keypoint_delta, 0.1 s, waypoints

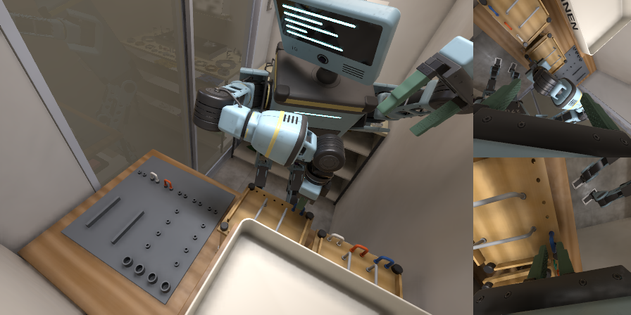R 255 549 384, -1 100 -1, 50 1 87, 18. L 323 198 332, -43 90 0, -89 -42 -17, 110. Base. Camera 780, 7 70 71, 100 -10 0

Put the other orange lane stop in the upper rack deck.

R449472520500501499504501507 L499499501502502501503501500 B500500500
